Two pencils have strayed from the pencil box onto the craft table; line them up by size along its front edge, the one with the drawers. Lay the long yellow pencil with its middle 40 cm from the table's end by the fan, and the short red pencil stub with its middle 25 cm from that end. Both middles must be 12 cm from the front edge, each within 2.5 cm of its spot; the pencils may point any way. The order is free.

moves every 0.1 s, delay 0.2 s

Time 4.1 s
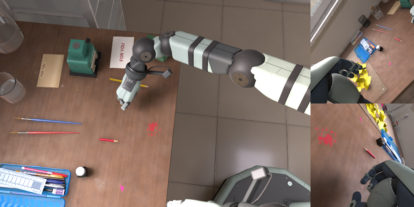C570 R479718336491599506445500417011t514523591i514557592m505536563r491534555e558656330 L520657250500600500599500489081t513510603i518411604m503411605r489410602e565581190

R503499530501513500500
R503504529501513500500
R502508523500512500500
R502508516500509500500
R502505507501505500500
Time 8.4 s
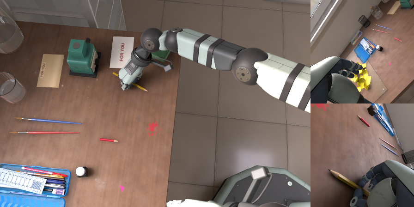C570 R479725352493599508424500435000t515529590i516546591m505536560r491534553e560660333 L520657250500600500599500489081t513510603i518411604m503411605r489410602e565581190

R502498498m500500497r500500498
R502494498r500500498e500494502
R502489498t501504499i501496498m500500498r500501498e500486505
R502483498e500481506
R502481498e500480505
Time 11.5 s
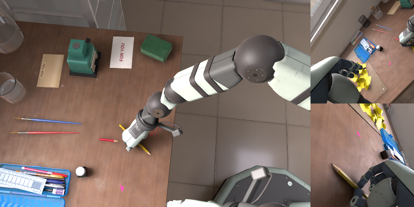C570 R484724301493599508424500435000t515530590i517545592m506538554r491536548e552625319 L520657250500600500599500489081t513510603i518411604m503411605r489410602e565581190

Rt500498500i500501500
Rt500498500i500502500
Rt500495500i499507500m500499504r500499503
Rt500495500i499508500m500500505r500499504
Rt500497500i499506500m500500505r500499505
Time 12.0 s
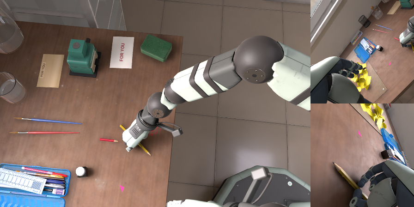C570 R484725301493599508424500435003t515527591i517548592m506537555r491535549e552626319 L520657250500600500599500489081t513510603i518411604m503411605r489410602e565581190

Rt499500500i499503500m500500504r500499504
Rt500501500
R502498499m500500502r500500502
hold
R501498499
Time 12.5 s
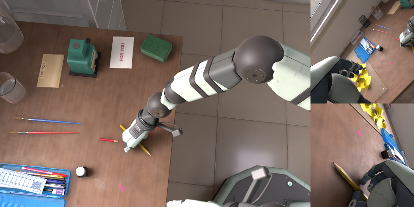C570 R484725301493599508424500435008t515525591i515554592m506537562r491534555e552625319 L520657250500600500599500489081t513510603i518411604m503411605r489410602e565581190

hold
hold
R500494499
R499489499t500498500i500502499
R495483499500498500500t499496500i499503499
R489481499500496500500
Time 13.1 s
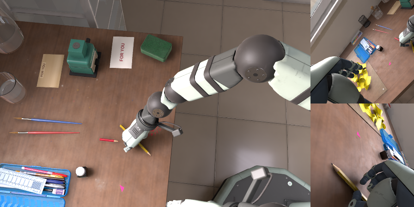C570 R484723301493599508424500435008t515525591i515554592m505537562r491534555e552625319 L520657250500600500599500489081t513510603i518411604m503411605r489410602e565581190

R477482500500495500500t500498500
R468488501500494500500
R466497501500493500500
R470504500500494500500
R478508500500495501500
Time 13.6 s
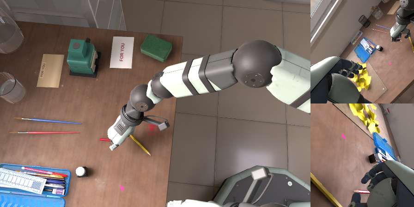C570 R471716302493600507431500428013t514521590i514557591m506537562r491534555e550631316 L520657250500600500599500489081t513510603i518411604m503411605r489410602e565581190

R485508500501496501500
R493505500
R499501499500499501500
hold
hold
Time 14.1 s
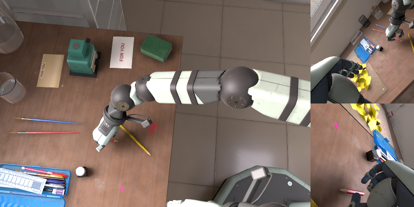C570 R464719302492599507435500424013t514521590i514557591m506537562r491534555e548646313 L520657250500600500599500489081t513510603i518411604m503411605r489410602e566581190

hold
hold
hold
R502498499
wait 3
R502504500500501500500
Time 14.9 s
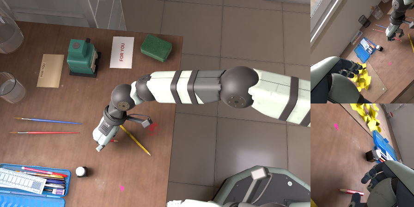C570 R464719302492599507436500424013t514521590i514557591m506537562r491534555e548646313 L520657250500600500599500489081t513510603i518411604m503411605r489410602e566581190

R502508500500502500500
R502511500500502500500
R501510499500502500500t500502500i500499500
R501508499t500505500i500495500
R502505499
Ri500495500
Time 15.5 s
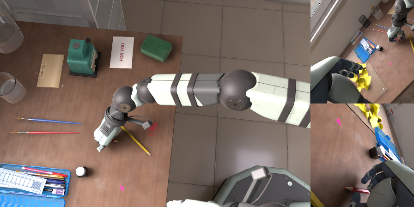C570 R463724302492599506433500426012t514522591i514557591m506537562r491534555e548651312 L520657250500600500599500489081t513510603i518411604m503411605r489410602e566581190

R502500499t500502500i500495500
Ri501495500
Rt500502500i501495500
Rt500502500i501495500
Rt500503500i500495500
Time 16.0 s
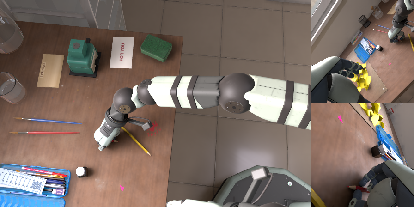C570 R463725302492599507433500426003t515527591i515549591m506537562r491534555e548652312 L520657250500600500599500489081t513510603i518411604m503411605r489410602e566581190

Rt500499500i499500500
Rt500502498i500499498m500500499r500500499
Rt501504498i501498498m500500497r500500497
Rt501503498
Rt500503499i500496499m500500497
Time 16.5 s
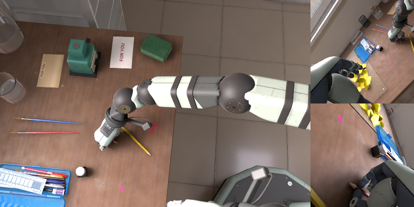C570 R463725302492599507433500426000t514528590i516545591m506537562r491534555e548652312 L520657250500600500599500489081t513510603i518411604m503411605r489410602e565581190

Rm500500497r500500498
Rr500500498
R502498499t500503499i501496498m500500497r500500498
R502494499r500500498
R502489499m500500498r500501498
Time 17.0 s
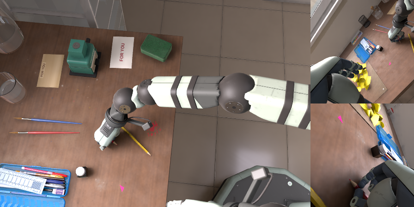C570 R463725302492599507433500426000t515529590i516545591m506537557r491534551e548652312 L520657250500600500599500489081t513510603i518411604m503411605r489410602e565581190

R502484499
R502482499
R502486499
hold
hold
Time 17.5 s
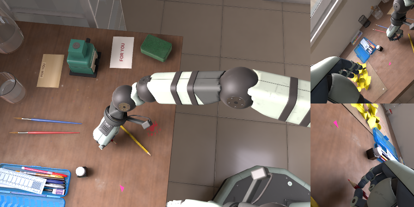C570 R463719302492599507433500426000t515529590i516544591m506537555r491535549e548644313 L520657250500600500599500489081t513510603i518411604m503411605r489410602e566581190

hold
R506496505
R511492513
R516490521
R520491526
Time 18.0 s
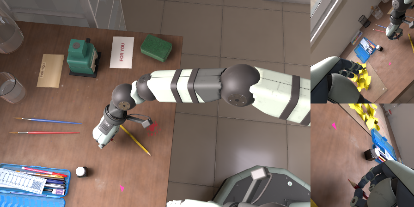C570 R465718304492599507433500426000t515529590i516544591m506537555r491535549e549641315 L520657250500600500599500489081t513510603i518411604m503411605r489410602e565581190

R524493533
R526496538
R528500540
R528503539
R526507536
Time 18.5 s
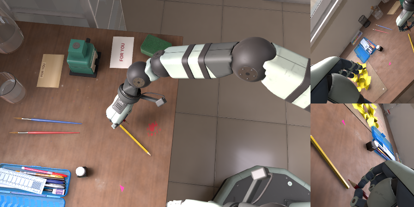C570 R476715321492599507433500426000t515529590i516544591m506537555r491535549e555632327 L520657250500600500599500489081t513510603i518411604m503411605r489410602e565581190

R523510531
R518514523
R512515515
R507513508
R504509503t500502500
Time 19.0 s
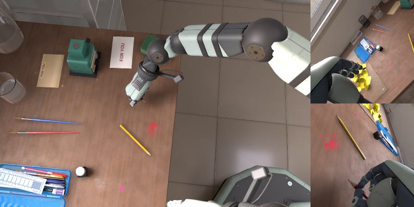C570 R487721337492599507433500426000t515529590i516544591m506537555r491535549e560636335 L520657250500600500599500489081t513510603i518411604m503411605r489410602e565581190

R502505499t500501500i500499499
R501502499t500499500i500501500
hold
Rt500499500i500501500
Rt500498500i500502500
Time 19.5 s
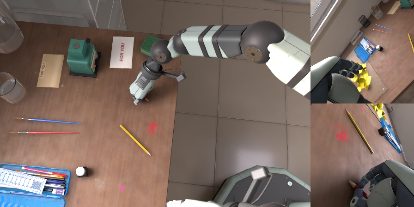C570 R488725339492599507433500426000t515529590i516545591m506537555r491535549e560638336 L520657250500600500599500489081t513510603i518411604m503411605r489410602e565581190

Rt500495500i499508500m500499504r500499503
Ri499508500m500500505r500499504
Ri499506500m500500505r500499505
R501498498t500500501m500500504r500500504
R501494498
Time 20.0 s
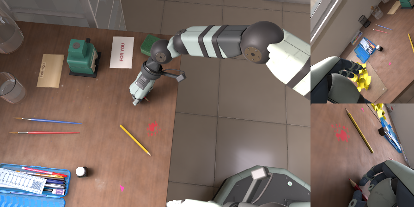C570 R488725339492599507433500426008t514524590i515553591m506537559r492534552e560638336 L520657250500600500599500489081t513510603i518411604m503411605r489410602e565581190

R502489499t500498500i499503500
R505481499t500494501i499506500
R509474498t499491501i499509500
R516468496t499491500i499509500
R524466495
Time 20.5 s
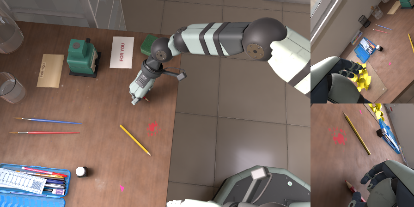C570 R489719339492599507433500426014t514521591i514558591m506536562r491534555e562631336 L520657250500600500599500489081t513510603i518411604m503411605r489410602e565581190

R530469495m500500501
R532474495
R528481496
R521487497
R512493498
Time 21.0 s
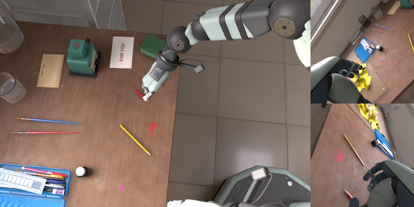C570 R503704337492599507433500426025t513513591i513566591m506536562r491534555e570610336 L520657250500600500599500489081t513510603i518411604m503411605r489410602e565581190

R505497498
hold
hold
hold
hold
R500499499
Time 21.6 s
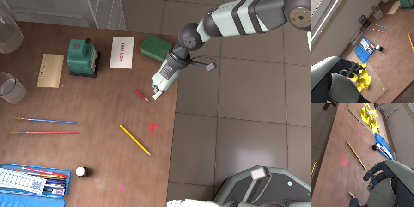C570 R507702337492599507433500426025t513513591i513566591m506536563r491534555e572608336 L520657250500600500599500489081t513510603i518411604m503411605r489410602e565581190

hold
hold
hold
hold
hold
hold
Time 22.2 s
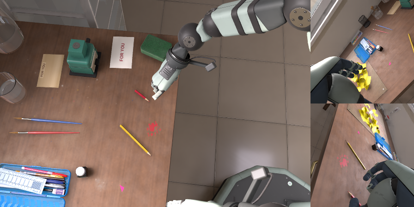C570 R507702337492599507433500426025t513513591i513566591m506536563r491534555e572608336 L520657250500600500599500489081t513510603i518411604m503411605r489410602e565581190

hold
hold
hold
hold
